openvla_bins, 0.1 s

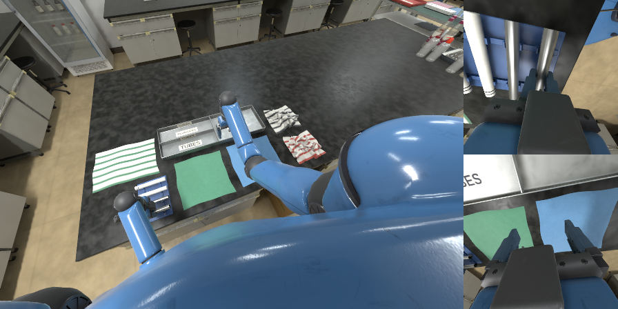R -18 -120 860, 0 52 86, 93 -31 19, 94. L -390 289 766, 0 51 86, 36 80 -48, 21. Base. Head -21 59. Camera 1625, 0 -51 -86

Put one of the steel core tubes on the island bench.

128 128 128 128 128 128 255 130 123 123 128 128 128 41 128 128 128 128 128
